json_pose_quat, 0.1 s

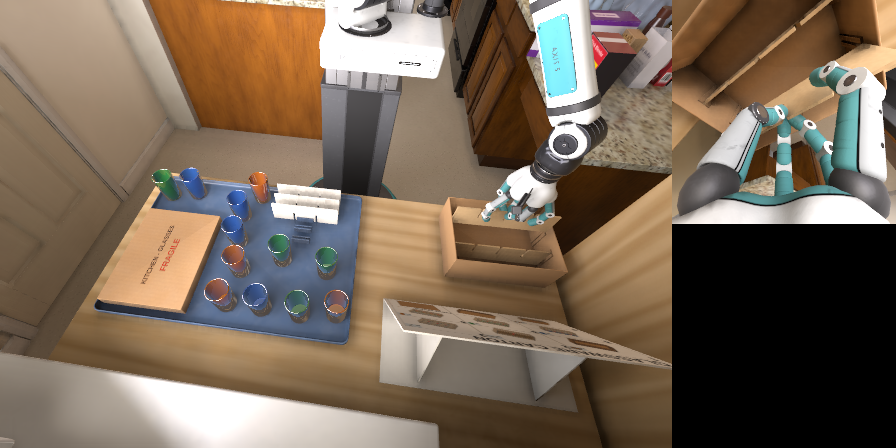R 472 426 934, -3 -1 -100, -100 -5 3, 4, tips 0 -5 146, 55 -18 147, 7 10 145, -7 10 145, -54 -18 147. Base. Camera 986 47 1552, -56 -6 -83, -14 99 2
{"arm": {"position": [0.472, 0.426, 0.934], "rotation": [0.013, 0.724, -0.689, -0.010], "gripper": 0.004, "thumb": [0.000, -0.005, 0.146], "index": [0.055, -0.018, 0.147], "middle": [0.007, 0.010, 0.145], "ring": [-0.007, 0.010, 0.145], "little": [-0.054, -0.018, 0.147]}, "base": [0.000, 0.000, 0.000]}

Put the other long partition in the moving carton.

{"arm": {"position": [0.471, 0.426, 0.932], "gripper": 0.000, "thumb": [0.000, 0.003, 0.141], "index": [0.054, -0.017, 0.147], "middle": [0.003, 0.005, 0.142], "ring": [-0.004, 0.005, 0.142], "little": [-0.055, -0.018, 0.147]}}
